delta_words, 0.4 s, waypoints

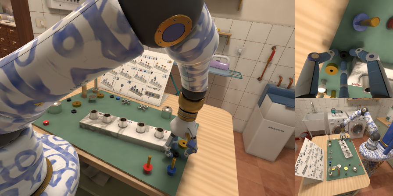R 159 413 438, 0 100 0, -88 0 48, 34, tips 0 -25 147, 22 12 146, -22 13 146. Base. Camera 440, 6 44 90, 99 -13 0

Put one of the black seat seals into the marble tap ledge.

R right 0 tipaway 0 close 9t500505500i496498500m504498500
